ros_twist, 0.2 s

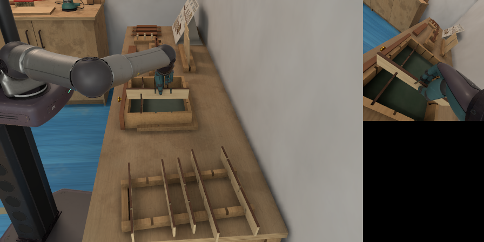R 458 272 128, -1 2 -100, -21 98 3, 1, tips 15 38 124, 24 54 125, 6 53 125, -10 40 63, -20 36 58. Base. Camera 669 -797 724, -9 82 -57, 99 13 2

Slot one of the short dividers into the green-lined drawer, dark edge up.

twist: {linear: {x: -0.007, y: 0.000, z: -0.024}, angular: {x: 0.04, y: -0.04, z: 0.09}}
gripper: {position: 0.000}
thumb: {thumb_x: 0.000, thumb_y: 0.000, thumb_z: 0.000}
index: {index_x: 0.000, index_y: 0.000, index_z: 0.000}
middle: {middle_x: 0.000, middle_y: 0.000, middle_z: 0.000}
ring: {ring_x: 0.000, ring_y: 0.000, ring_z: 0.000}
little: {little_x: 0.000, little_y: 0.000, little_z: 0.000}
cmd_vel: {linear: {x: 0.000, y: 0.000}, angular: {z: 0.00}}
